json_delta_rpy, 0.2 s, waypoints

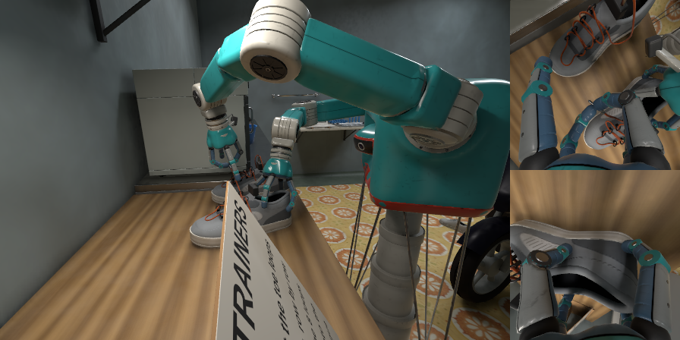R 372 196 62, 8 41 -91, -99 13 -3, 83, tips 0 -50 123, 55 0 123, 0 47 123, -56 0 123. L 512 163 153, -7 -27 -96, -76 -61 23, 0, tips 0 6 112, 77 0 122, 0 -7 112, -78 0 121. Base. Camera 207 803 364, 31 -90 -30, -95 -32 -3

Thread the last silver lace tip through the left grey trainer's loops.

{"right": {"position": {"x": 0.3, "y": 0.2, "z": -0.8}, "rotation": {"roll": 0.2, "pitch": 0.3, "yaw": 0.0}, "grip": 0.54, "thumb": {"thumb_x": 1.0, "thumb_y": 30.0, "thumb_z": -6.0}, "index": {"index_x": -49.0, "index_y": 1.0, "index_z": -12.5}, "middle": {"middle_x": 10.0, "middle_y": -45.9, "middle_z": -16.1}, "ring": {"ring_x": 36.0, "ring_y": 1.0, "ring_z": -4.0}}, "left": {"position": {"x": 1.2, "y": -1.0, "z": 6.9}, "rotation": {"roll": 0.1, "pitch": -3.3, "yaw": 1.0}, "thumb": {"thumb_x": 0.0, "thumb_y": -8.9, "thumb_z": -8.0}, "index": {"index_x": 0.6, "index_y": 0.0, "index_z": -1.4}, "middle": {"middle_x": 0.0, "middle_y": 13.5, "middle_z": -10.6}, "ring": {"ring_x": 2.2, "ring_y": 0.0, "ring_z": 0.7}}, "base": {"forward": 0.2, "left": 0.0, "turn_left": 0.0}}
